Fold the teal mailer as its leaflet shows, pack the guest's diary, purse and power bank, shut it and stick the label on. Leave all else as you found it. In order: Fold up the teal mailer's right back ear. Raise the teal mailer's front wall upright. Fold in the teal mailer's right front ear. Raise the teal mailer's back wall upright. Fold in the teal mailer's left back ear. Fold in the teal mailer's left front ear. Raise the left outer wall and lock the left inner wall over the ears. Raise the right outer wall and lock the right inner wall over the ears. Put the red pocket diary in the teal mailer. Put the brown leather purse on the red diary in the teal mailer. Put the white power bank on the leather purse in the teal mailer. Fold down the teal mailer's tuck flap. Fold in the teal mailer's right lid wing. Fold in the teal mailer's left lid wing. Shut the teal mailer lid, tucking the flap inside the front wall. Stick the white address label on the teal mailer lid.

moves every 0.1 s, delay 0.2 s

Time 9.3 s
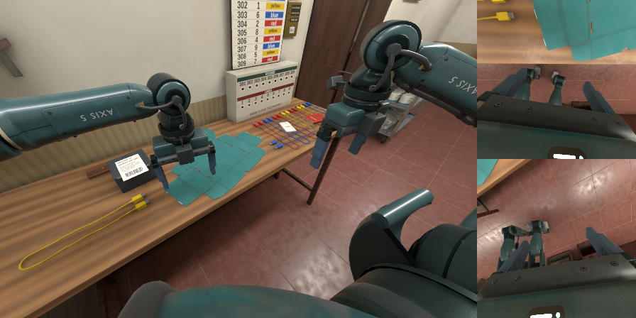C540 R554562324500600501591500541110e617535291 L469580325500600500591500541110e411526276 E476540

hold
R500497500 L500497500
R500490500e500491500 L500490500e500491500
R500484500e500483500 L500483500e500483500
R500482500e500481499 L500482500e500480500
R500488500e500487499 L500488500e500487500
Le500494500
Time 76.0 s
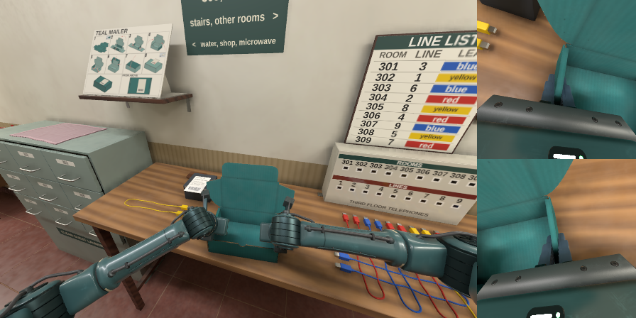C527 R530620344511581558599499483009e596571290 L482623359512575565598499483009e412593283 E500527

hold
hold
R505504500499500498510
R504504500499500498506
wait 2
R502502505502500499500
R501501515508500500500
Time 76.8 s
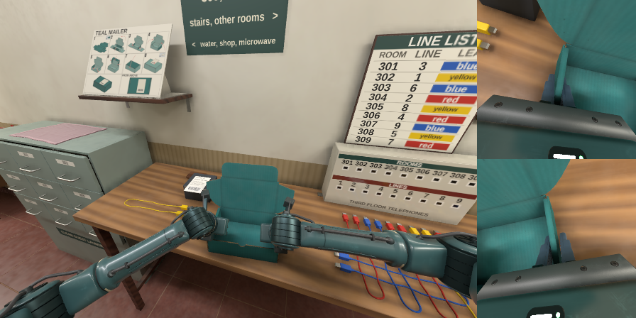C527 R530621344511581558599498483015e596571290 L481623360512575565598499483009e412593283 E500527

R502503518510500499500
R504506511505500496500
R505510503501500495500 L498508500501501501500
R504515500e498501501
R504521500e498504499
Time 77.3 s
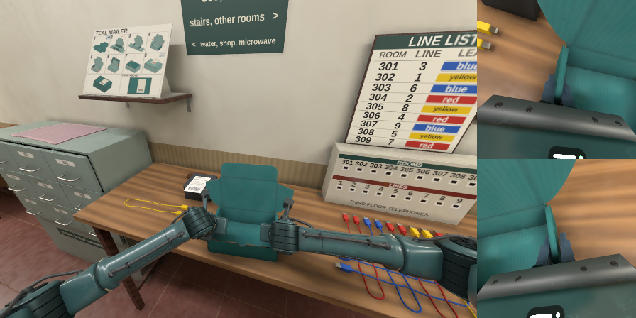C527 R531622349513574566599497484015e595573290 L481623360512575565599499483009e412593283 E500527

R504525500498500499500
R504528500
R505527500
hold
hold
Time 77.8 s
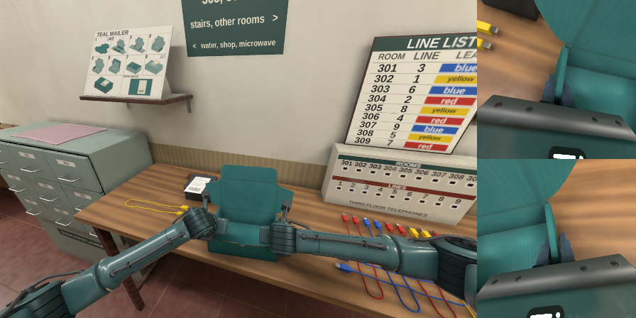C527 R531625350513576564599497484015e595573291 L481623360511575565599499484009e413594284 E500527

hold
R502511503505501500500 L498504501
R502501502505501502500 L499500500
R509499500 L507499498
R518500497505500500500 L515499495
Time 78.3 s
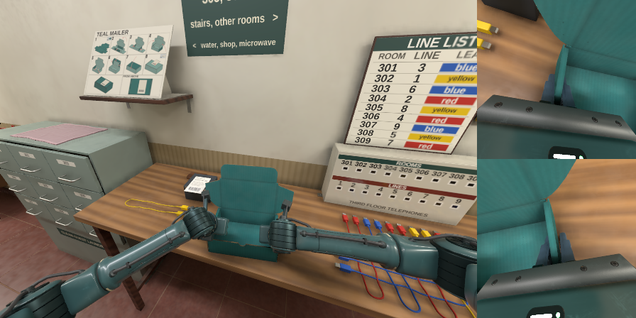C527 R530624349511577562599499484015e596573290 L481623360511575565599499484009e412593283 E500527

R523501494 L521500493
R523502493 L521501492
R522503493e519494487 L520501493
R522503493 L521501493e513501505
R523503493 L521500493
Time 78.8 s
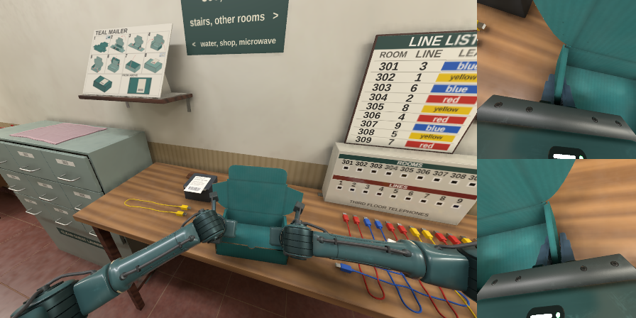C527 R539623346511575565599500484015e605571283 L490623356511575566599500484009e420596284 E500527

R521503493500500500509 L519500494501501500515
R514503495 L512500496
hold
hold
R500500499 L500498499
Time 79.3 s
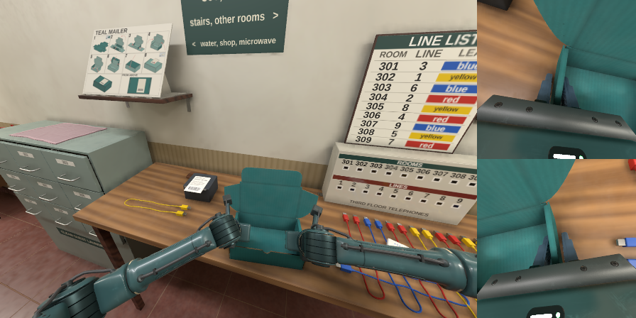C527 R548623343511575566599500484024e611569278 L498622353511575566599500483024e425596286 E500527

R499484493 L499483494
R498465487501500500500 L498466488
R497454485e507482500 L498458485
R500458485500501500540e505481501 L498460486500501501506
R515474489499508501540 L496472493499508502500
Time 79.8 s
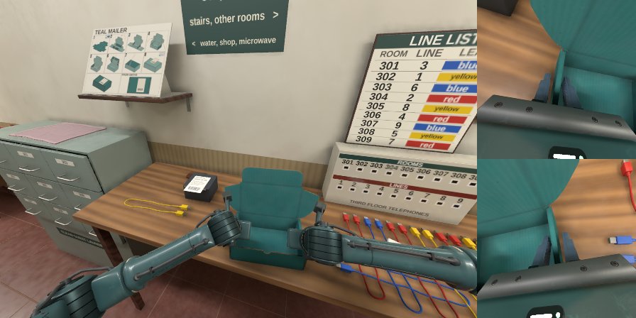C527 R548613339511574566599500484024e613564278 L498612350512574566598500483024e424593287 E500527

R531492492499515503540 L495486499499515504500
R538501494498518504540 L494492502499518504500
R539502494498519504540 L494493502498518504500
R538502494499519503540 L494493502498518504500
R539502494499519503540 L494492503499519504500e482485502
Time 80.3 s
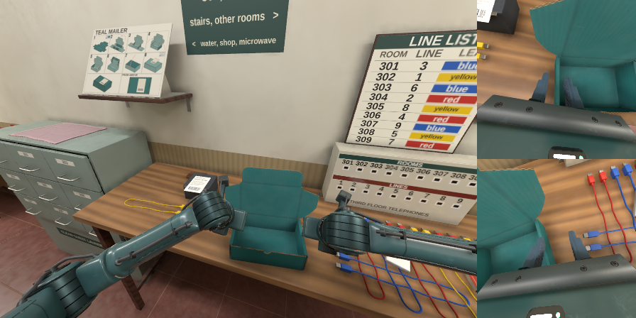C527 R560604334521576561593504463056e620560271 L495601347522576561592505462030e417587289 E500527

R539502493498519504540 L493492502499519504500
R538502494498518504500 L493493502499518504500
R538502493499518503500e509491484 L493493502499518504500
R538502493499518503500 L493493501499518504500
R538502493498519503500 L493492501499518504500
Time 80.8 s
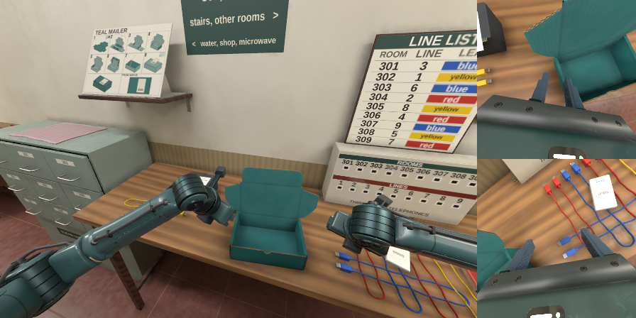C527 R581605331535580548574508433101e626557261 L492597348535579550573511432030e408580290 E500527

R537502493498519504500 L493492501498519504500
R537502493499518504500 L493492502498519504500
R537501493499518503500 L493493501499518504500
R537501493498518503500 L492493501499518504500
R537501493498519503500 L492492501499519504500
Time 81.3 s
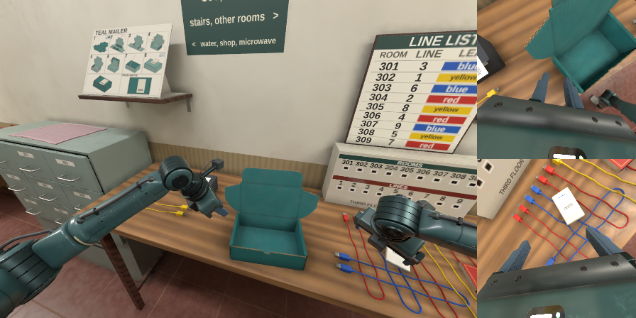C527 R602606327544584532546510412110e629554253 L488593349543583535544514412030e405574291 E500527

R537502492498519503500 L492491502499519504500
R537502492499518503500 L492492501499518504500
R537501493499518504500 L492493501499518504500
R536501493499518504500 L492493501499519504500
R536501493498519503500 L492492501499519504500
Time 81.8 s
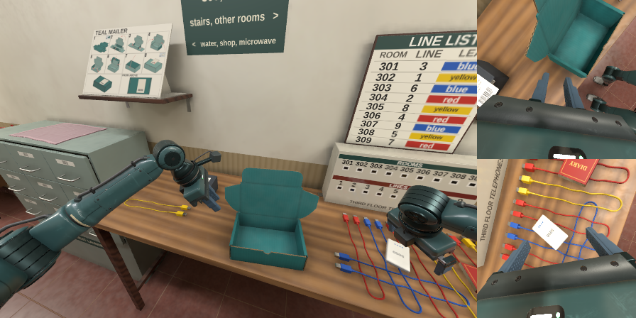C527 R622607323547588513512509401110e631552248 L484589350546587518511515402030e406569294 E500527

R535501493498518503500 L492492501499517504500
R535502493499518503500 L494496501500510503500
R536502492499518503500 L498499500500503501500
R535501493499518503500
R535500493499518503500
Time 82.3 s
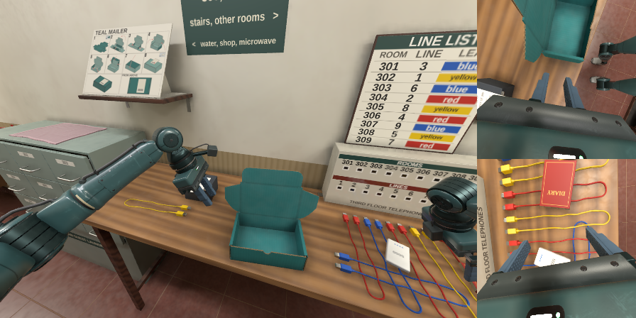C527 R642608319542591495477505403110e631552247 L480586350543590505483514402030e408565296 E500527

R535500493498519503500
R532501494498517503500e496501512
R520501496499510502500e498497508
R507500498500504500500e500497503
Re500500499
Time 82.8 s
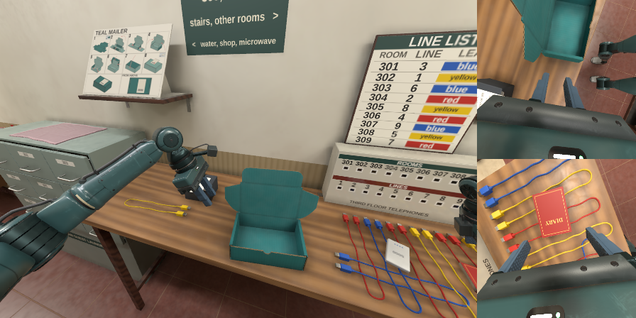C527 R659609315531593480446500416110e630552252 L480586350543590505483513402030e408565296 E500527

hold
hold
hold
hold
hold
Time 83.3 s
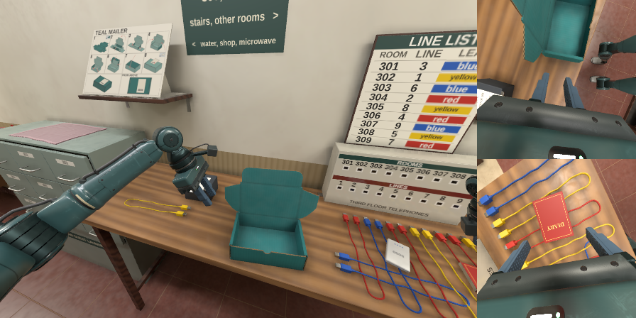C527 R660609315531593479445500416110e630552252 L480585350543590505483513402030e408565297 E500527

hold
hold
R501499500 L500499499
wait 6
R512516493500497500500
R524532487500495500500
R527537485500495500500 L500500500
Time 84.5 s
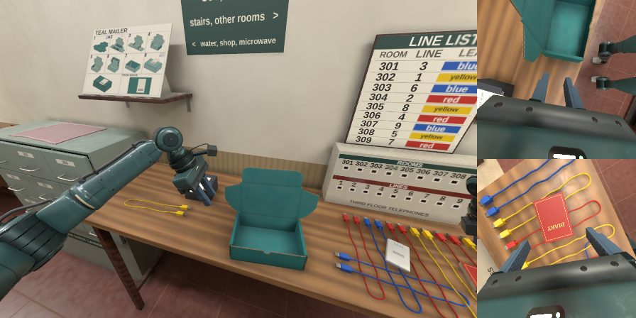C527 R661609315531593480446500416110e630552251 L480585350543590505483513402030e408565296 E500527

R521533488500496500500
R514527492
R507522496
R503513498
hold
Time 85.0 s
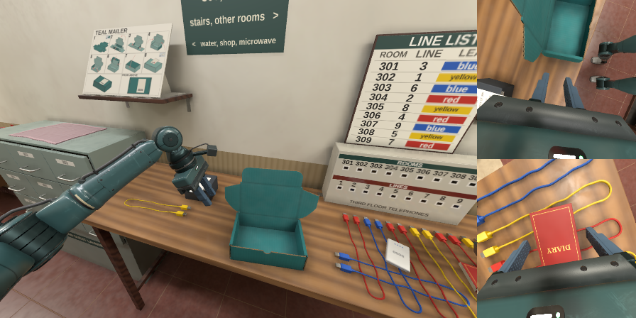C527 R672627309533593481451500413110e630556250 L480585350543590505483513402030e408565296 E500527

R501505499500500500495
hold
R501505500500500500495
hold
R501505500500500500495
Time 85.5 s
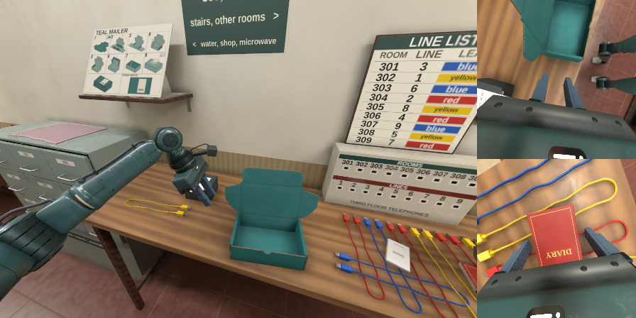C527 R672628309532593481451500413102e630556251 L480585350543590505483513402030e408565297 E500527

hold
R501505500500500500495
hold
R501505500500500500495
hold
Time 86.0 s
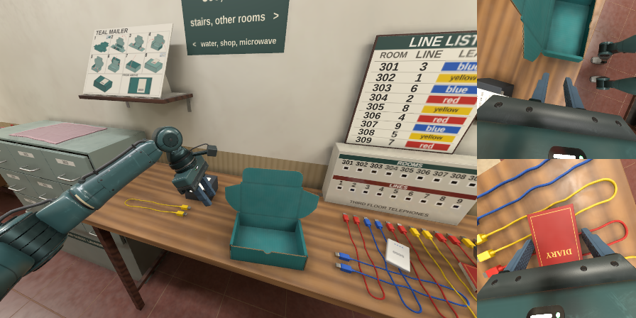C527 R672628309532593481451500413094e630556251 L480585350543590505483513402030e408565297 E500527

R500505500500500499495
hold
R501505500500500500495
hold
hold
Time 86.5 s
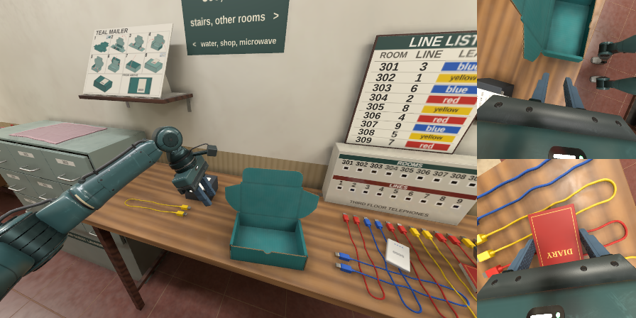C527 R672628309533593481451500413085e630556250 L480585350543590505483514402030e408565297 E500527

hold
R498493502
R493472504
R486454506500498500500
R477450508500495501500
R467464509500491501500
R458481510499486501500
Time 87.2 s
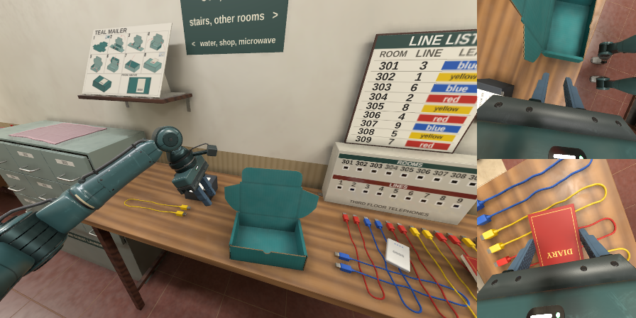C527 R667614311533593482453500411085e631552247 L480585350543590505483513402030e408565297 E500527

R452492510499482502500
R451497509499481502500
R450499509499481502500
R449499510499481502500
R450499510499481502500
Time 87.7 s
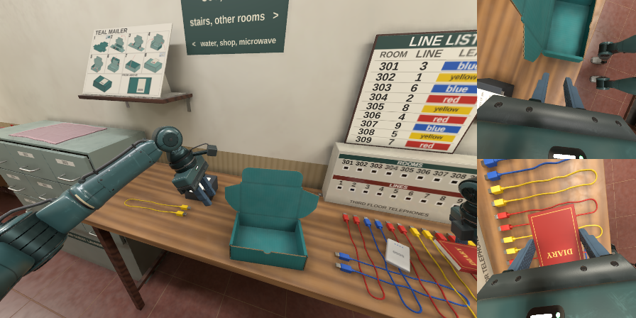C527 R644606316535593492482498402085e632550245 L480585350543590505483513402030e408565296 E500527

R450499510499481502500e497502512
R451499509499482502500e496501515
R450499509499481502500
R450499509499481502500
R450498509499481502500
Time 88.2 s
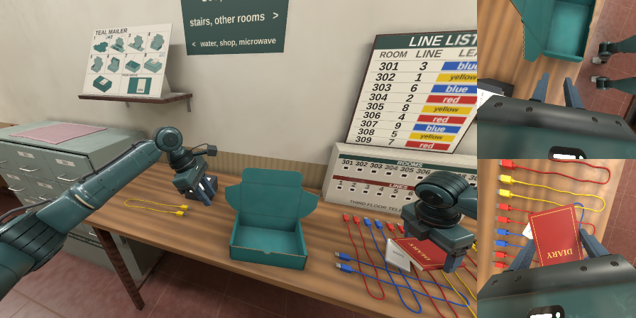C527 R617605321533594503517497401085e630552251 L480585350543590505483513402030e408565296 E500527

R450498510499481502500
R450498510499482501500
R450499509499482501500
R450499509500481502500e485505526
R450498509500481502500e483504527
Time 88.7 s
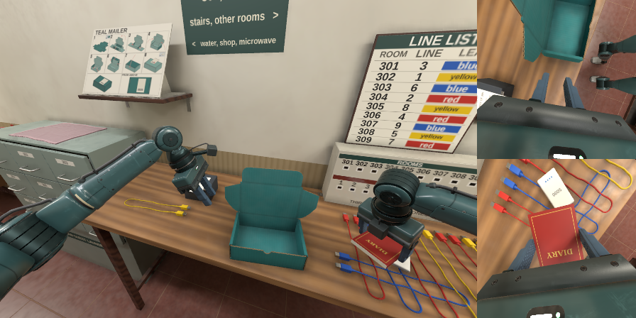C527 R590604325528595512550496414085e624556264 L480585350543590505483513402030e408564296 E500527

R450498509499481502500e481504528
R449499508499481502500e478504529
R449499509499481502500
R450499509499481501500
R450498509499481501500 L500500500
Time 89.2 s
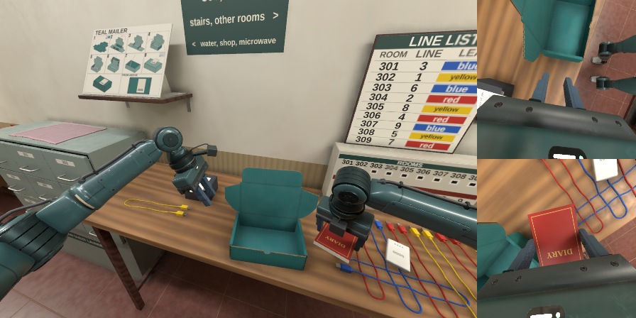C527 R562603330519596520578497437085e613558280 L480585350543590505483513402030e408565296 E500527

R450498508500481502500
R450498508500481502500
R450498508500481502500e469499522
R450498508499481502500e467497521
R461498506499486501500e474499515
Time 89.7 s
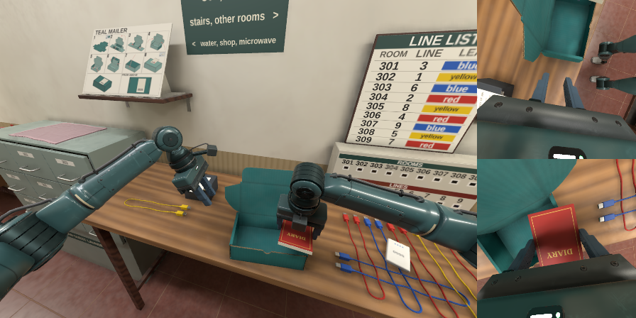C527 R535602334509597523595499469085e597560293 L480585350543590505483513402030e408565296 E500527

R481499503500494501500e487499507
hold
hold
R501500500500500500500
hold
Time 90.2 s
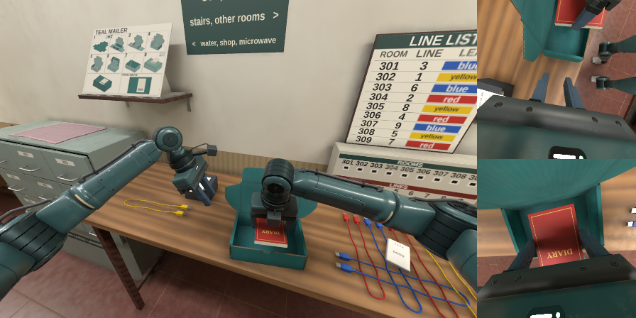C527 R521602336503597524599500485085e590559297 L480585350543590505483513402030e408565296 E500527

hold
hold
R500516512
R500533522501501499500
R500543517504500499500
R499543506508500499500 L497501498500499500540
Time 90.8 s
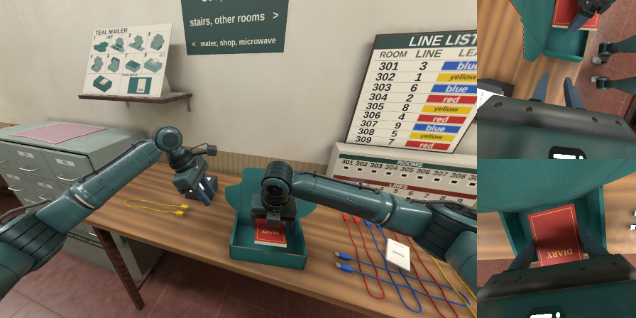C527 R522609341504597524599500484085e588562297 L480585350543590505483513402030e408565296 E500527

R500535501509500499500 L482503485499495500540
R500523501507499499500 L465507473499489500540
R500511501 L457509466498487500540
R500503501501500500517 L457508465498487500540
L457508466498486500540e457497456
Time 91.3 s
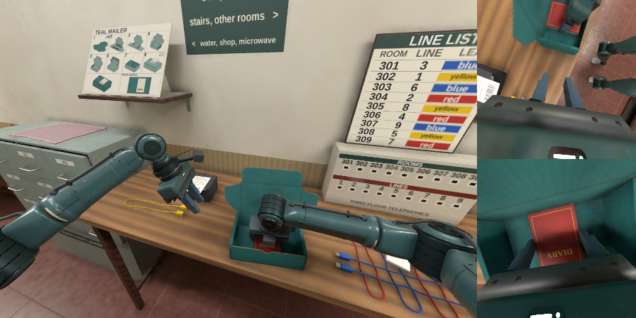C527 R522625343506594535599500485085e589570295 L467588340542590509496512401030e394568287 E500527

R500496499 L457509466498486500540
R499479497 L457509466498486500539
R499461495e504481505 L457508466497487500500
R503453493500501500500e506476505 L457508466497487500500
R511457493500503500495 L457508466498486500500
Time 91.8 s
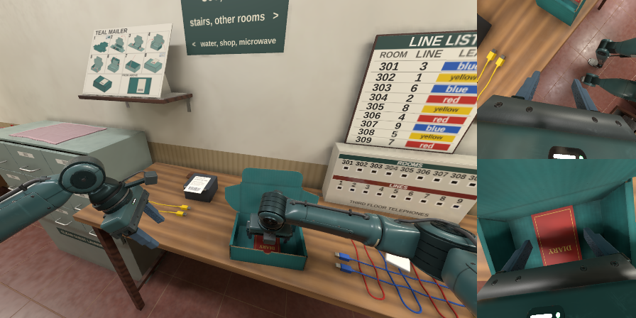C527 R521616342505593535599500485102e589566296 L444592322539590517522509403072e372563259 E500527

R527473495500505500500 L456508466498486500500
R542491497500507499500 L457508467498487500500
R550501497500508500495 L457508467498486500500
R551503498500508500500 L456508466498486500500
R550504498500508500495 L455508466498486500500
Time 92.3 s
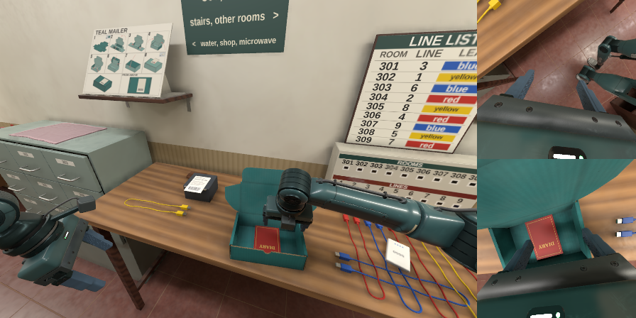C527 R538604340509593535597500475092e602560290 L420597304534591523546505412084e365535226 E500527

R550504498500508499500e530494473 L456507467498486500500e518465459
R550504498501508499496e528491472 L456508467498486500500
R550503498501508500500e525493471 L456508466498486500500
R550503497500508500500 L456508465498487500500
R551503497500508500500 L457508466498487500500
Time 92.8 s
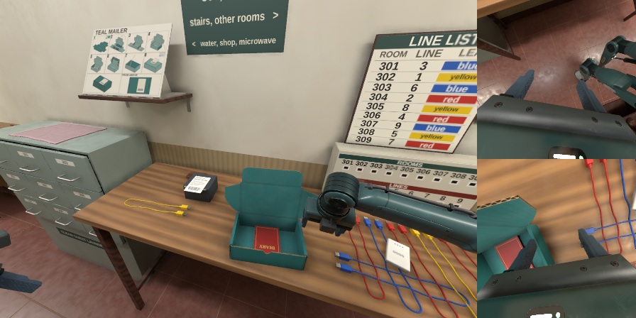C527 R565606339515593534592500461083e618558274 L396602286528592528568502427084e374515204 E500527

R551504498500509499500 L456509466498486500500
R547503498501508499500 L459508468498487500500
R529502498 L475505480498492500500
R510501499500502500500
hold
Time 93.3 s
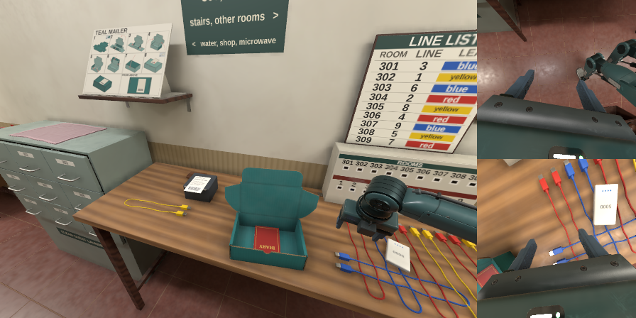C527 R589608338520592533586500449083e626555261 L375606270522593531582500443084e381513192 E500527

hold
L500500500
hold
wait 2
B500502497
B499505491
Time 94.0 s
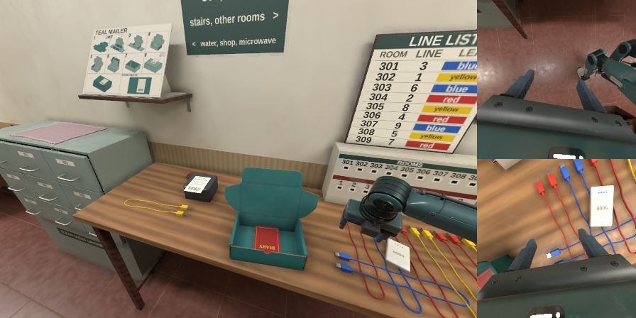C527 R589608338520593532585500448083e626555261 L375606270521593530582500443084e381513193 E500527

B499508485
B498512478
B498515472
B497518466
B497521461
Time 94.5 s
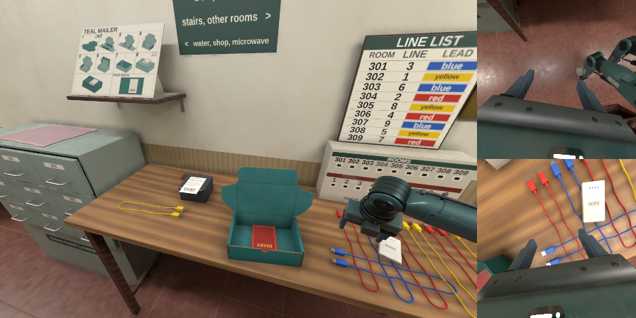C527 R589608338520593532585500448083e626555261 L375606270521593530582500443084e381513193 E500527

B497524456
B497527451
B497529447
B497532443
B496534439
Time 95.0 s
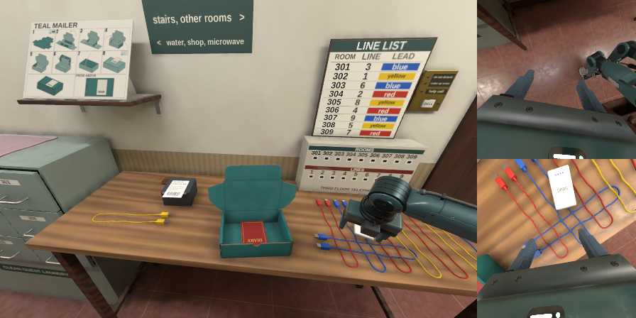C527 R589608338520593532585500448083e626555261 L375606270521593530582500443084e381513193 E500527

B496535435
B496536433
B497538430
B496539429
B496539428
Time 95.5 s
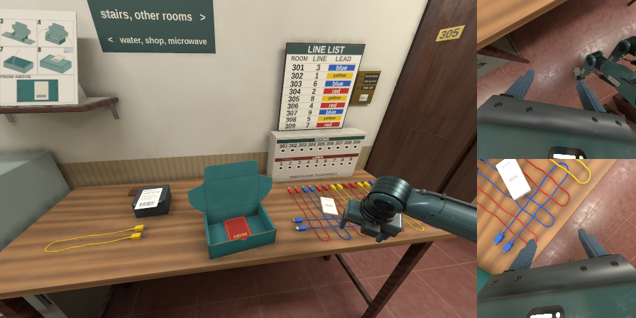C527 R589608338520593532585500448083e626555261 L374606270521593530582500443084e381513193 E500527

B496539428
B497539428
B496539428
B496538430
B496537432
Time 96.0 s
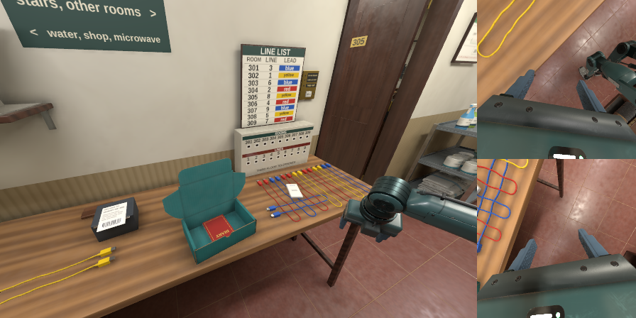C527 R589608338520593532586500448083e626555261 L375606270521593530582500443084e381513193 E500527

B497536434
B497534437
B496533440
B496530445
B497528448
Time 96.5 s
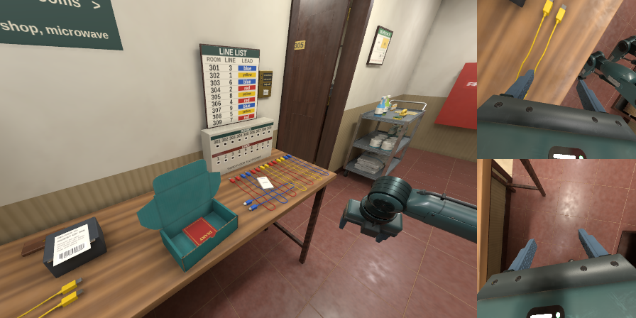C527 R589608338520593532586500448083e626555261 L375606270521593530582500443084e381513193 E500527

B497526453
B497523458
B497520463
B498517469
B498514475
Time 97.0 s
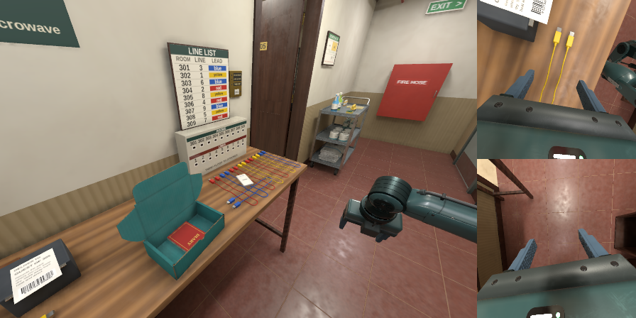C527 R589608338520593532586500448083e626555261 L375606270521593530582500443084e381513193 E500527

B498510481
B499507487
B500503493
hold
hold
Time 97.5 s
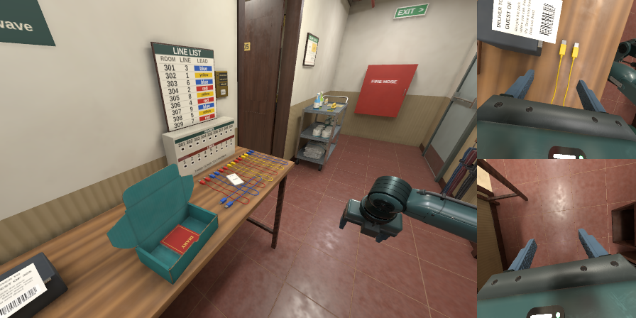C527 R589608338520593532585500448083e626555261 L375606270521593530582500443084e381513193 E500527

hold
hold
L496501500
L479507501500499500500
L461514503
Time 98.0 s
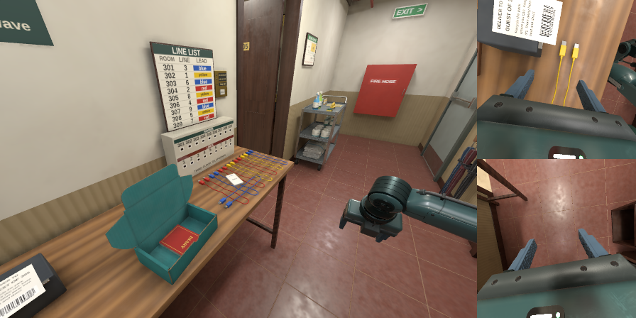C527 R589608338520593532585500448083e626555261 L374606270521593530582500443084e381513193 E500527

L452516507500499500500
L450514510501498500500
L451510515
L452506520
L453504524
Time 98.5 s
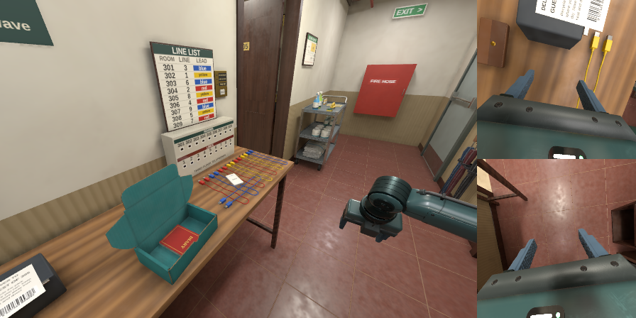C527 R589608338520593532585500448083e626555261 L350613275521593532584500445084e372525200 E500527

L454502525
L454500526
L457500525
L474501516
L491501505
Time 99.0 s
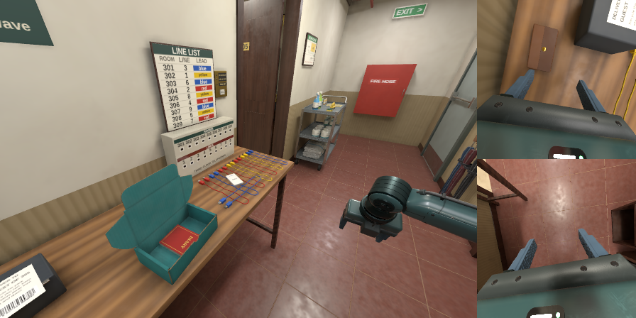C527 R589608338520593532585500448083e626555261 L325614288521592532584499446084e365539220 E500527

L498499500
hold
hold
hold
hold
L507510516500500500497
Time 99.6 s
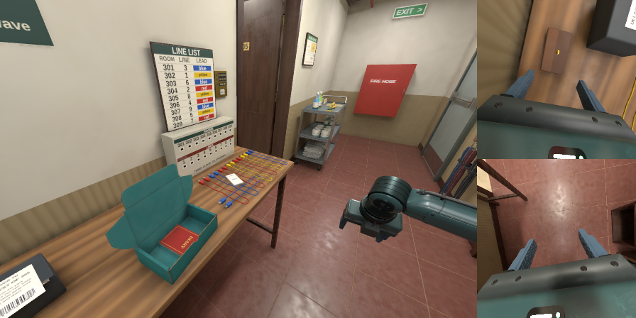C527 R589608338520593532585500448083e626555261 L323614290521593532584500446084e364540223 E500527

L513519532500500500497
L514523534
L511522526
L507522515
L504520508
